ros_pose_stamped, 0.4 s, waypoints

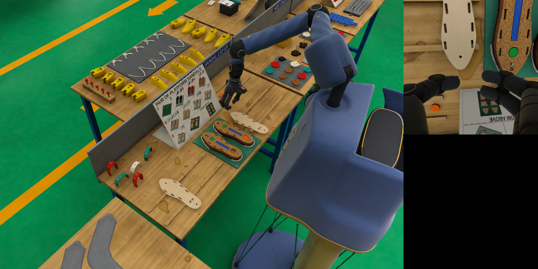R 577 -457 99, 3 6 -100, 26 96 7, 35, tips 0 -30 159, 15 28 160, -15 28 160. Base. Camera 52 930 1484, 30 -59 -74, -89 -46 0
pose: {position: {x: 0.5769, y: -0.4568, z: 0.0991}, orientation: {x: 0.133, y: 0.990, z: 0.034, w: 0.009}}
gripper: {position: 0.0351}
thumb: {thumb_x: 0.0000, thumb_y: -0.0299, thumb_z: 0.1587}
index: {index_x: 0.0152, index_y: 0.0277, index_z: 0.1598}
middle: {middle_x: -0.0152, middle_y: 0.0278, middle_z: 0.1601}
base: {forward: 0.0000, left: 0.0000, turn_left: 0.000}

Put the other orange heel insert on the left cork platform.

pose: {position: {x: 0.6718, y: -0.5926, z: 0.1029}, orientation: {x: 0.168, y: 0.984, z: 0.052, w: 0.008}}
thumb: {thumb_x: 0.0000, thumb_y: -0.0304, thumb_z: 0.1596}
index: {index_x: 0.0152, index_y: 0.0278, index_z: 0.1597}
middle: {middle_x: -0.0152, middle_y: 0.0280, middle_z: 0.1601}
base: {forward: 0.0000, left: -0.0001, turn_left: 0.000}
